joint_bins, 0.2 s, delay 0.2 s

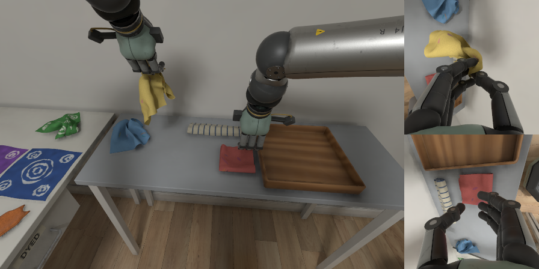R joints 124 21 -117 102 -66 8 -11, 602 -93 145, 34 0 -94, -94 0 -34, 24, tips 0 -22 145, 23 19 146, 0 20 147, -23 20 147. L joints 143 34 -114 103 -71 6 -22, 636 182 354, 65 1 -76, 76 -1 65, 0, tips 0 6 145, 23 1 144, 0 -11 150, -23 2 144. Torso joints 616. Base. Camera 139 8 551, 75 7 -65, 9 -100 0

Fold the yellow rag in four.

128 128 128 128 128 128 128 49 128 128 128 128 128 128 128 128 128 128 128 128 128 128 128 128 128 128 128 0 128 128 128 128 128 128 128 128 128 128 128 128 128 128 128 128
